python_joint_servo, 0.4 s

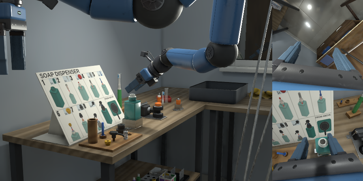R joints 66 1 90 36 -52 131, 377 -635 178, 68 -39 -62, -49 -87 0, 56. L joints -12 40 75 0 -115 12, 632 94 333, 0 0 -100, 0 100 0, 94. Torso joints 845. Base. Camera 383 767 386, -2 -99 -15, -100 2 0
right.servo_j([1.160, 0.020, 1.572, 0.637, -0.909, 2.280])
right.gripper.move(0.056)
left.servo_j([-0.217, 0.699, 1.312, 0.000, -2.010, 0.217])
left.gripper.move(0.094)
torso.move(0.845)
base.move(0.000, 0.000, 0.000)

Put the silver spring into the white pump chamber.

right.servo_j([1.156, -0.073, 1.633, 0.731, -1.067, 2.052])
left.servo_j([-0.218, 0.699, 1.310, 0.000, -2.009, 0.218])
